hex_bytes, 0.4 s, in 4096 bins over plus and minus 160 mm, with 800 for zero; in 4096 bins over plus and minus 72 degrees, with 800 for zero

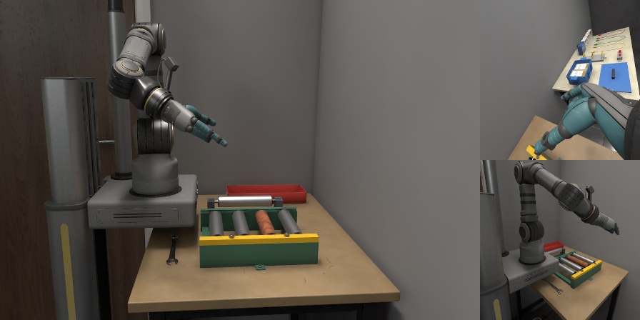R -46 110 785, 81 44 40, 28 30 -91, 60, tips 13 -10 103, 13 87 104, 5 37 63. Base. Camera 465, 0 21 98, 100 -1 0

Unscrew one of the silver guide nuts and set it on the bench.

7D098B8A377A83688440C800800800800800800800800800800800800
